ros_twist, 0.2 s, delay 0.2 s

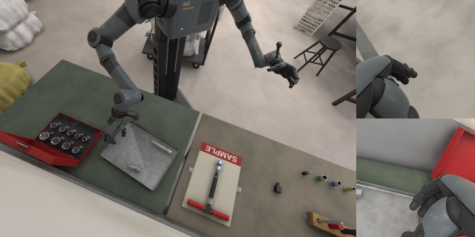R 406 -554 86, 18 5 -98, 17 -98 -2, 36, tips 17 20 124, 26 73 125, 6 72 125, -13 40 67. L 559 232 342, 27 -95 17, -93 -31 -20, 96, tips 17 13 122, 29 -106 123, 6 -107 125, -18 -107 121. Base. Camera 767 -516 854, -37 32 -87, 49 87 11

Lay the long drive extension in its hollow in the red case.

right_twist: {linear: {x: 0.139, y: 0.197, z: -0.013}, angular: {x: -0.08, y: 0.16, z: 0.38}}
right_gripper: {position: 0.033}
right_thumb: {thumb_x: -0.003, thumb_y: -0.005, thumb_z: 0.000}
right_index: {index_x: 0.000, index_y: 0.000, index_z: 0.000}
right_middle: {middle_x: 0.000, middle_y: 0.000, middle_z: 0.000}
right_ring: {ring_x: 0.000, ring_y: 0.000, ring_z: 0.000}
left_twist: {linear: {x: 0.000, y: 0.000, z: 0.000}, angular: {x: 0.00, y: 0.00, z: 0.00}}
left_gripper: {position: 0.096}
left_thumb: {thumb_x: 0.000, thumb_y: 0.000, thumb_z: 0.000}
left_index: {index_x: 0.000, index_y: 0.000, index_z: 0.000}
left_middle: {middle_x: 0.000, middle_y: 0.000, middle_z: 0.000}
left_ring: {ring_x: 0.000, ring_y: 0.000, ring_z: 0.000}
cmd_vel: {linear: {x: 0.000, y: 0.000}, angular: {z: 0.00}}
